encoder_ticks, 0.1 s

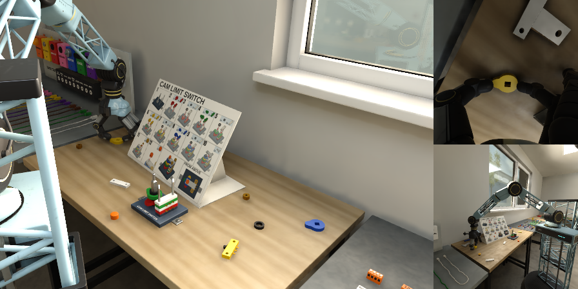R joints 15 57 -19 80 23 47 80, 766 -353 11, 0 0 -100, -52 -85 0, 44, tips 0 -36 158, 30 116 164, 0 31 160, -30 117 164. Torso joints 550. Camera -610 -166 636, 83 -37 -43, -39 -92 3
2217,2699,1830,2959,2306,2578,2957,44,0,-36,158,30,116,164,0,31,160,-30,117,164,550

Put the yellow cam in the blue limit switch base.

2217,2699,1829,2958,2305,2578,2957,29,0,-31,156,30,108,169,0,24,158,-30,113,167,550
